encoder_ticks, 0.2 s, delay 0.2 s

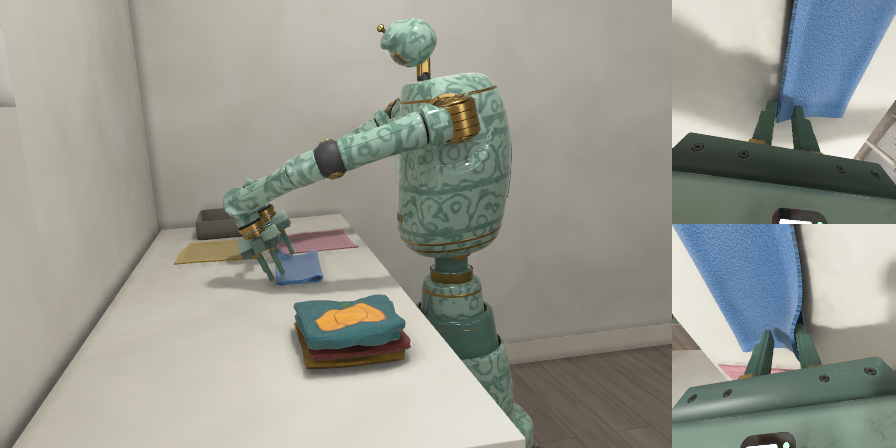R joints 70 14 -76 60 121 -120 1, 485 -108 829, -38 1 -93, 92 -9 -38, 29. L joints 86 -1 -117 36 -96 103 -95, 522 92 829, -37 5 -93, -92 9 38, 22. Torso joints 332. Base. Camera 548 1587 1282, -13 -97 -22, -99 14 -6
2841,2207,1179,2726,3425,677,2057,29,3022,2042,718,2453,953,3215,966,22,332,0,0,2048

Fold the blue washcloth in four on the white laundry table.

2851,2186,1185,2674,3425,670,2032,40,3017,2022,716,2402,956,3227,931,30,332,0,0,2048
